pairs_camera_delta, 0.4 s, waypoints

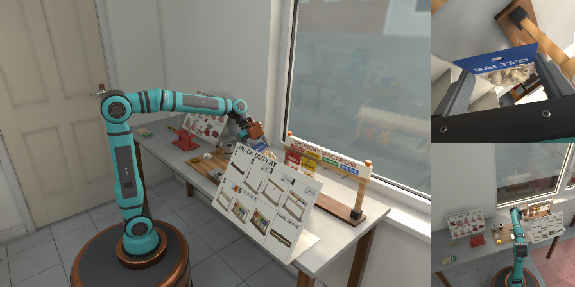R 215 26 1376, 51 86 1, 85 -50 15, 73. Base. Camera 779, -2 -91 -42

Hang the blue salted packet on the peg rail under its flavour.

position x=+46 y=-17 z=-177 rotation rx=+17.9 ry=+23.6 rz=+10.9 grip=-7 | base forward=+0 left=+0 turn_left=+0.0
